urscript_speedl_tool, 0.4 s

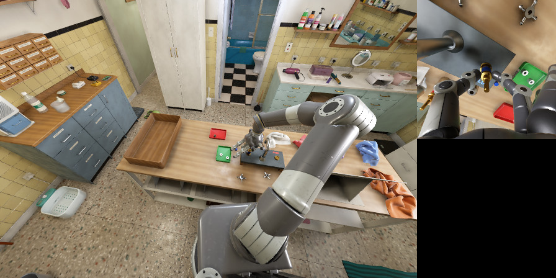R 291 811 567, 0 100 0, -96 0 -27, 21, tips 0 -24 176, 30 125 157, 0 21 179, -30 124 157. Base. Camera 926, 0 77 64, 100 0 0

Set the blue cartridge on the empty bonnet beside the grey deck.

speedl(in_tool([0.000, 0.000, -0.028, 0.00, 0.00, 0.00]), a=5)
rq_move(248)
set_thumb([0.000, 0.031, -0.011])
set_index([0.000, -0.028, 0.021])
set_middle([0.000, -0.041, -0.019])
set_ring([0.000, -0.030, 0.024])
set_base([0.000, 0.000, 0.000])
